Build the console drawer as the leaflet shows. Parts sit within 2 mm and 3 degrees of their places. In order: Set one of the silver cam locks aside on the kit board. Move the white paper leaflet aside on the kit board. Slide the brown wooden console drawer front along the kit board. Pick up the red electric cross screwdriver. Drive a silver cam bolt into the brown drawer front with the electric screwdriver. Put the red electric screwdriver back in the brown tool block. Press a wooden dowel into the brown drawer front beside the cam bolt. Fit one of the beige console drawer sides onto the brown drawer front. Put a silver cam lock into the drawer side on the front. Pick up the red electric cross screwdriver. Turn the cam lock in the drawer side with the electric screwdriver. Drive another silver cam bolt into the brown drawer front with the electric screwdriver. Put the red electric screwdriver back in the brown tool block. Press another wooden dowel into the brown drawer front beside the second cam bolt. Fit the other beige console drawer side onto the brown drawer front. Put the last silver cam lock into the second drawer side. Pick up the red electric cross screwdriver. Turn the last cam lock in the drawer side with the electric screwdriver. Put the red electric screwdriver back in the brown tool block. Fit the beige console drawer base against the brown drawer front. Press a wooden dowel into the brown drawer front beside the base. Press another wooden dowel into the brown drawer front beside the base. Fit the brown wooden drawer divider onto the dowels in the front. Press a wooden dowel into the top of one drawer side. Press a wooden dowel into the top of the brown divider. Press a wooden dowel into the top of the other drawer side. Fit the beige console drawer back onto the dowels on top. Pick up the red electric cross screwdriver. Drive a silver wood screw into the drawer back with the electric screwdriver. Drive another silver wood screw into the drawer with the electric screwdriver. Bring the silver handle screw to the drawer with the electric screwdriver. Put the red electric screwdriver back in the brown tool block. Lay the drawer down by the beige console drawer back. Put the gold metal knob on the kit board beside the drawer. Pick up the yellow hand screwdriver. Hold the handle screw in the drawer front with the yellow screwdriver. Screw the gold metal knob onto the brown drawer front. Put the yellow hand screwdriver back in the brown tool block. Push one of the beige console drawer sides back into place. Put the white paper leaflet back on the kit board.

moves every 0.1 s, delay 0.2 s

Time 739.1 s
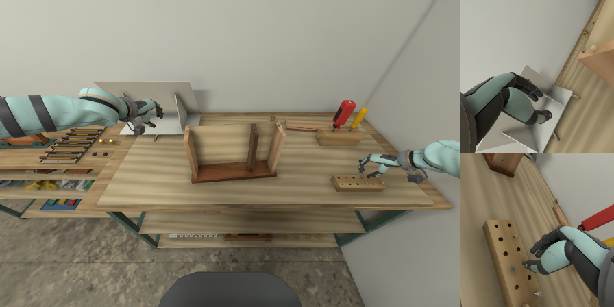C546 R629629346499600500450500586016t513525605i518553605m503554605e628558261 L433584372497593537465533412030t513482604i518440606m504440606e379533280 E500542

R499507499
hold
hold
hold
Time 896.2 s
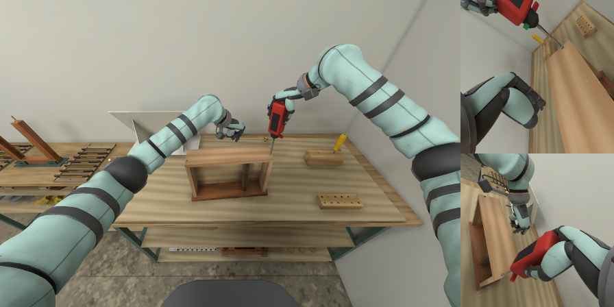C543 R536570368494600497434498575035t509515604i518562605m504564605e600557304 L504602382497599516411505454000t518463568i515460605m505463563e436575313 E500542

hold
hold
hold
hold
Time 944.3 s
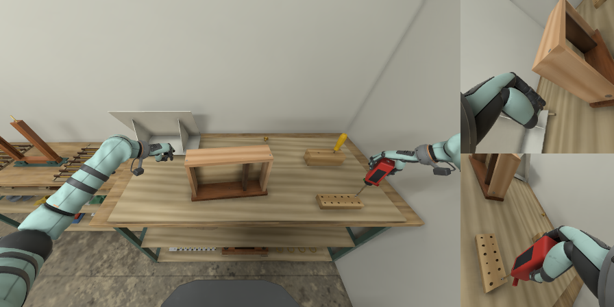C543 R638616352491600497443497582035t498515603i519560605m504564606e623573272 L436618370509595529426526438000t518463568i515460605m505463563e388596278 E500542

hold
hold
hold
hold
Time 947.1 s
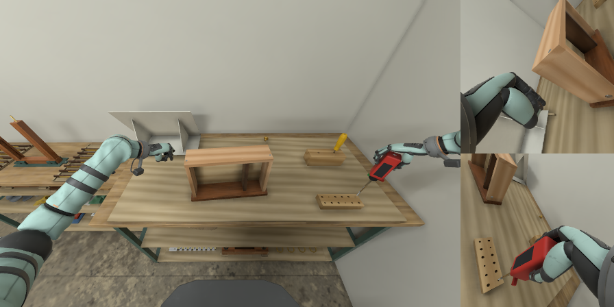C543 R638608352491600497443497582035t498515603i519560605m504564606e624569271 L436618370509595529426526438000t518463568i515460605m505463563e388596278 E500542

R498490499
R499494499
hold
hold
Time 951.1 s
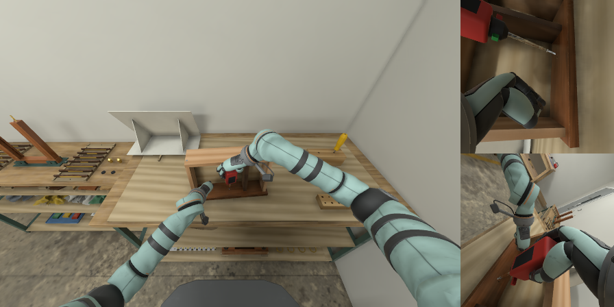C543 R498616346493597525400494497035t499515603i519560605m504564606e584590301 L469653355469583547441522423000t518463568i515460605m505463563e425627258 E500542

hold
L500498499
R500497499501500500500
hold
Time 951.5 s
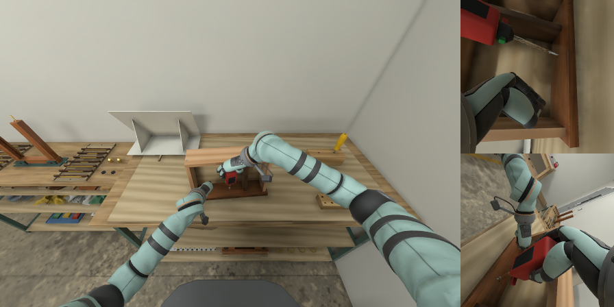C543 R498617347493596525400494497035t499515603i519560605m504564606e583591300 L469653355469583547441522423000t518463568i515460605m505463563e425627258 E500542

hold
L499499499
hold
hold
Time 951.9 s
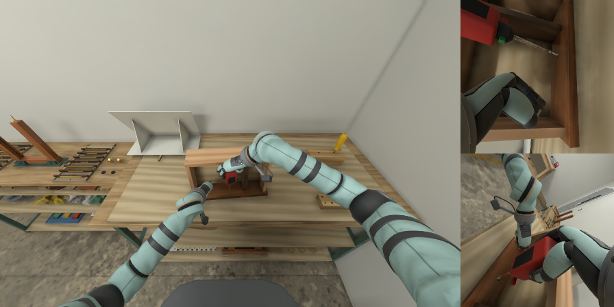C543 R498617347493596526400494497035t499515603i519560605m504564606e583591300 L469653355469583547441522423000t518463568i515460605m505463563e425627258 E500542

L500498499
hold
R500498499
R501499500501500501500
R501500501502500502500
R501500502503500502500
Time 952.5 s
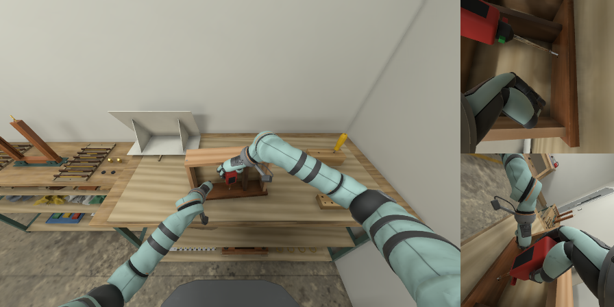C543 R498617347493596526400494497035t499515603i519560605m504564606e583591300 L469653356469583547441522423000t518463568i515460605m505463563e425627258 E500542

R501499501
hold
hold
hold
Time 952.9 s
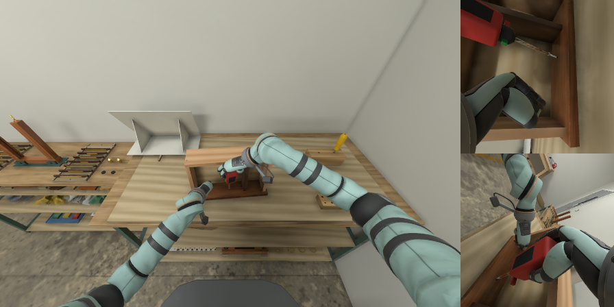C543 R498618348491595529400491497035t499515603i519560605m504564606e584593299 L469653356469583547441522423000t518463568i515460605m505463563e425627258 E500542

hold
hold
R501498498
hold
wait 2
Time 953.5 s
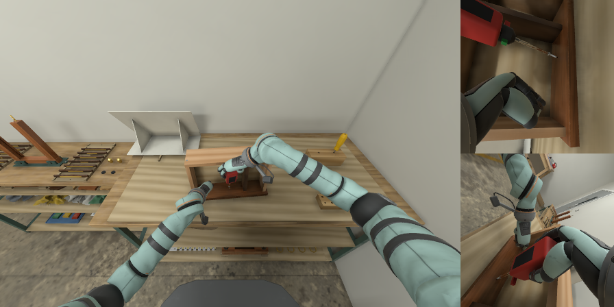C543 R498618348491595529400491497035t499515603i519560605m504564606e584593299 L469653356469583547441522423000t518463568i515460605m505463563e425627258 E500542

R500498501
R501499503
hold
hold
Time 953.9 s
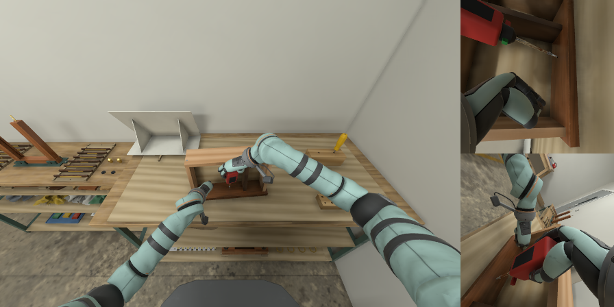C543 R498618349491595529400491497035t499515603i519560605m504564606e584593299 L469653356469583547441522423000t518463568i515460605m505463563e425627258 E500542

hold
R499497498
hold
R500498498
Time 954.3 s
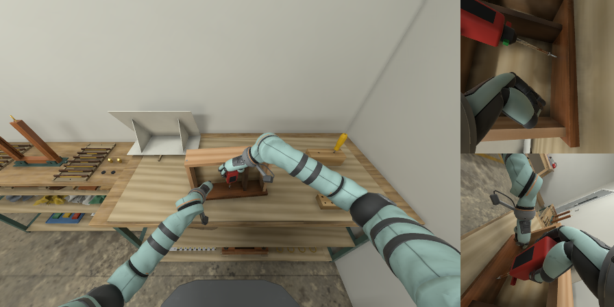C543 R498618349491595529400491497035t499515603i519560605m504564606e584593299 L469653356469583547441522423000t518463568i515460605m505463563e425627258 E500542

R500499498
hold
hold
R500499499
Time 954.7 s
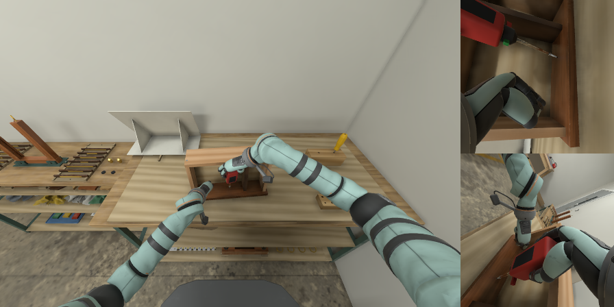C543 R498618349491595529400491497035t499515603i519560605m504564606e584593299 L469653356469583547441522423000t518463568i515460605m505463563e425627258 E500542

hold
hold
R500498499
Ri499491498m501487495
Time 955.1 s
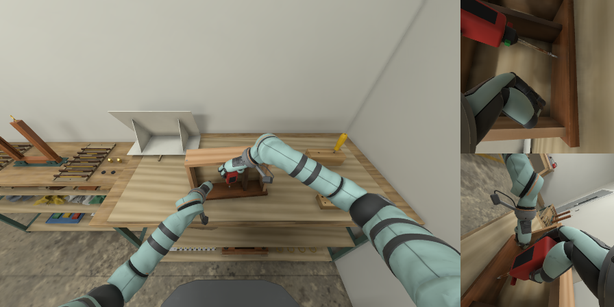C543 R498619349491595529400491497035t499515603i519560605m504564606e584593299 L469653356469583547441522423000t518463568i515460605m505463563e425627258 E500542

R500499500
hold
hold
hold
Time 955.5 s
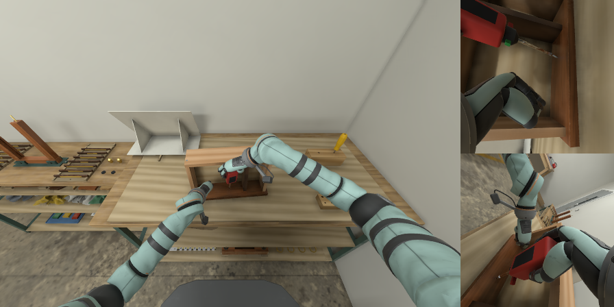C543 R498619349491595529400491497035t498515603i519560605m505564606e584594299 L469653356469583547441522423000t518463568i515460605m505463563e425627258 E500542

R500498499
R500497499
R500497500
hold
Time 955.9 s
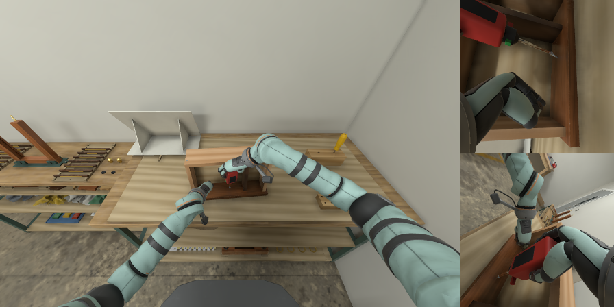C543 R498619349491595529400491497034t498515603i520560605m505564606e584594299 L469653356469583547441522423000t518463568i515460605m505463563e425627258 E500542

R499498500
hold
hold
hold
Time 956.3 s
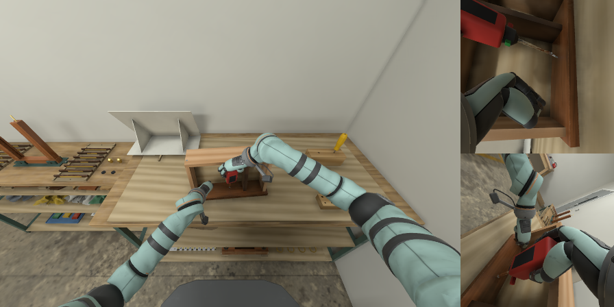C543 R498619350491595529400491497034t498515603i520560605m505564606e583593299 L469653356469583547441522423000t518463568i515460605m505463563e425627258 E500542

R500499500
hold
R500498499
hold
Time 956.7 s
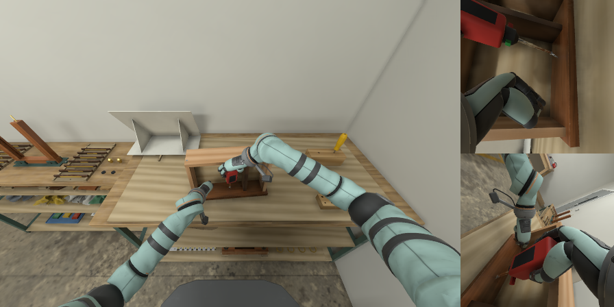C543 R498619350491595529400491497034t498515602i520560605m505564606e583593300 L469653356469583547441522423000t518463568i515460605m505463563e425627258 E500542

Rt507522496
hold
R500497499
hold
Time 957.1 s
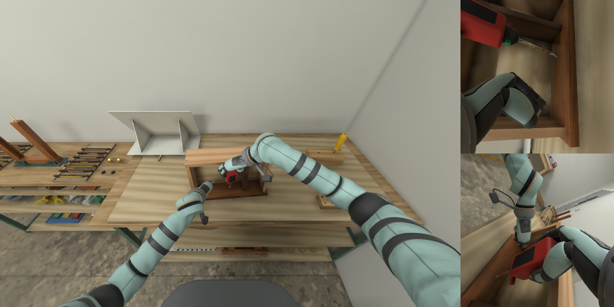C543 R498619350491595529400491497034t498515603i520560605m505564606e583593299 L469653356469583547441522423000t518463568i515460605m505463563e425627258 E500542

R500497499
R500496499
hold
hold
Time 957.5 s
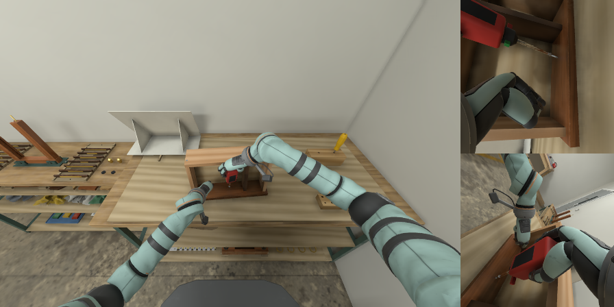C543 R498618350491595529400491497035t499515603i520560605m505564606e583593299 L469653356469583547441522423000t518463568i515460605m505463563e425627258 E500542

hold
R501497494
R502497490
hold
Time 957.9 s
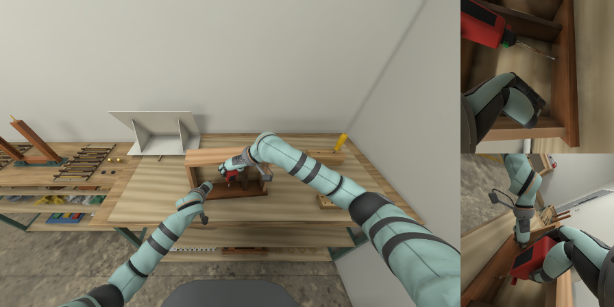C543 R498618349491595529400491497035t499515603i520560605m505564606e584593299 L469653355469583547441522423000t518463568i515460605m505463563e425627258 E500542

R500498497
hold
hold
hold
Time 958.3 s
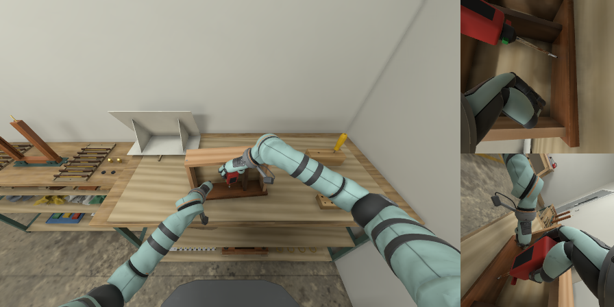C543 R499618348491595529400491497035t499515603i520560605m505564606e585593299 L469653356469583547441522423000t518463568i515460605m505463563e424627258 E500542

R500498499
hold
R501499499
hold
R500499499
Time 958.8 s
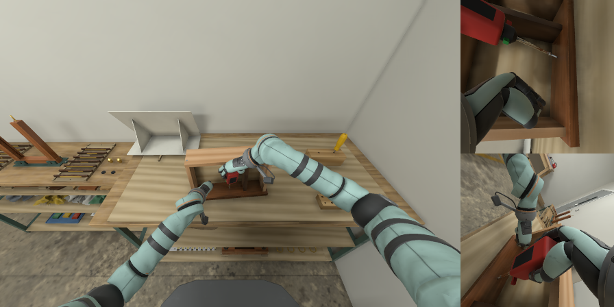C543 R499618348491595529400491497035t499515603i520560605m505564606e585593299 L469653356469583547441522423000t518463568i515460605m505463563e425627258 E500542

hold
hold
hold
R500497499
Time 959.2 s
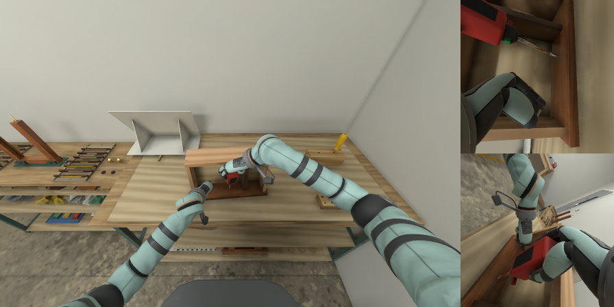C543 R499619348491595529400491497035t499515603i520560605m505564606e584594298 L469653356469583547441522423000t518463568i515460605m505463563e425627258 E500542

R500498500
hold
R499498500
hold
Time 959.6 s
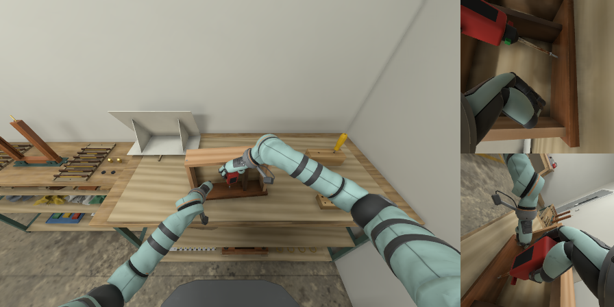C543 R499619349491595529400491497035t499515603i520560605m505564606e584594299 L469653356469583547441522423000t518463568i515460605m505463563e425627258 E500542

R500497500
hold
R500498500
hold
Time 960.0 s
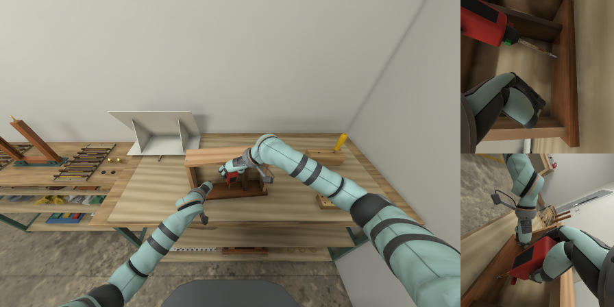C543 R499619349491595529400491497035t499515603i520560605m505564606e584593299 L469653356469583547441522423000t518463568i515460605m505463563e425627258 E500542

hold
hold
hold
R500498500
hold
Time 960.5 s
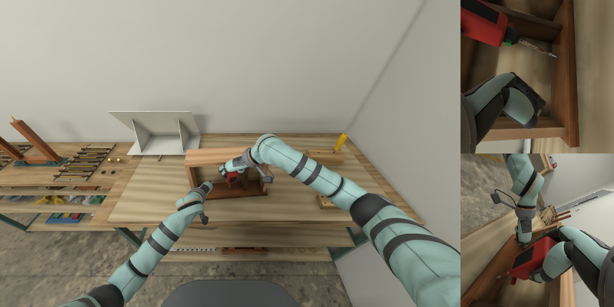C543 R499619349491595529400491497035t499515603i520560605m505564606e584593299 L469653356469583547441522423000t518463568i515460605m505463563e425627258 E500542

R499498500
R499499500
R500499500
R500499500e497504499
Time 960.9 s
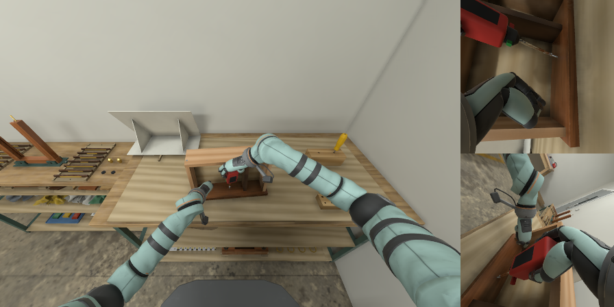C543 R498620350491595529400491497035t499515603i520560605m505564606e583593299 L469653356469583547441522423000t518463568i515460605m505463563e425627258 E500542

R500499500
R500500500
hold
R500500499
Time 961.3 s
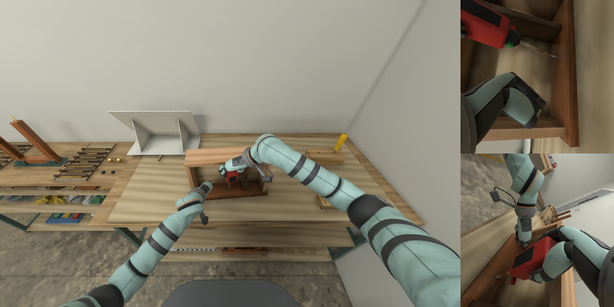C543 R499620351491595529400491497035t499515603i520560605m505564606e583594299 L469653356469583547441522423000t518463568i515460605m505463563e425627258 E500542

hold
R500499499
hold
hold
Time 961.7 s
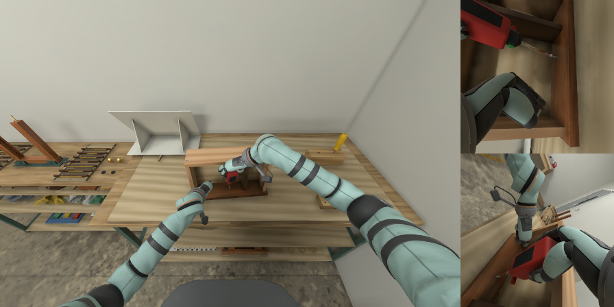C543 R499620351491595529400491497035t499515603i520560605m505564606e582595299 L469653356469583547441522423000t518463568i515460605m505463563e425627258 E500542

hold
R500498498
R500499499
R500500499
